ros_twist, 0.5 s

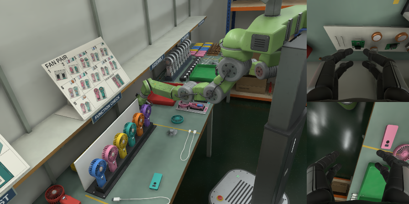R 487 -431 118, 0 0 -100, 81 59 0, 90, tips 19 -53 147, 18 54 146, -18 53 146, -18 -53 147. L 760 274 54, 52 14 -85, -26 97 0, 23, tips 18 20 146, 18 -19 147, -18 -19 147, -18 20 147. Base. Camera -360 1070 913, 65 -56 -51, -69 -71 -10

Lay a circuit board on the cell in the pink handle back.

right_twist: {linear: {x: 0.000, y: 0.000, z: 0.000}, angular: {x: 0.00, y: 0.00, z: 0.00}}
right_gripper: {position: 0.091}
right_thumb: {thumb_x: 0.000, thumb_y: 0.000, thumb_z: 0.000}
right_index: {index_x: 0.000, index_y: 0.000, index_z: 0.000}
right_middle: {middle_x: 0.000, middle_y: 0.000, middle_z: 0.000}
right_ring: {ring_x: 0.000, ring_y: 0.000, ring_z: 0.000}
left_twist: {linear: {x: 0.001, y: -0.002, z: -0.027}, angular: {x: -0.01, y: 0.01, z: 0.01}}
left_gripper: {position: 0.023}
left_thumb: {thumb_x: 0.000, thumb_y: 0.000, thumb_z: 0.000}
left_index: {index_x: 0.000, index_y: 0.000, index_z: 0.000}
left_middle: {middle_x: 0.000, middle_y: 0.000, middle_z: 0.000}
left_ring: {ring_x: 0.000, ring_y: 0.000, ring_z: 0.000}
cmd_vel: {linear: {x: 0.000, y: 0.000}, angular: {z: 0.000}}
